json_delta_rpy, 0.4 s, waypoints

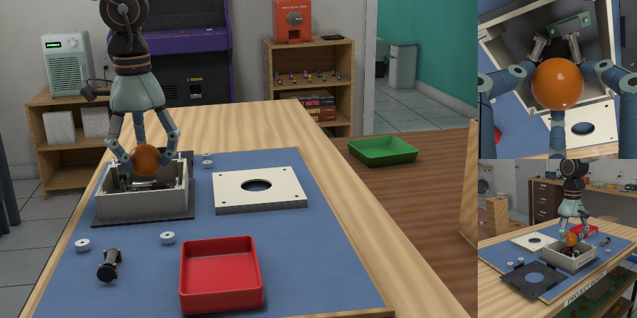R 460 33 95, 0 0 -100, 74 67 0, 52, tips 0 -34 146, 30 18 146, -29 17 146. Base. Camera 583 -799 388, 4 94 -35, 100 -7 -6

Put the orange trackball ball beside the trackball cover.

{"arm": {"position": {"x": 76.1, "y": 1.5, "z": 27.1}, "rotation": {"roll": 0.1, "pitch": 0.5, "yaw": 0.0}, "grip": 0.27, "thumb": {"thumb_x": 0.0, "thumb_y": 10.0, "thumb_z": -2.6}, "index": {"index_x": -10.7, "index_y": -6.9, "index_z": -3.8}, "middle": {"middle_x": 10.3, "middle_y": -6.0, "middle_z": -3.5}}, "base": {"forward": 0.1, "left": 0.2, "turn_left": 0.0}}
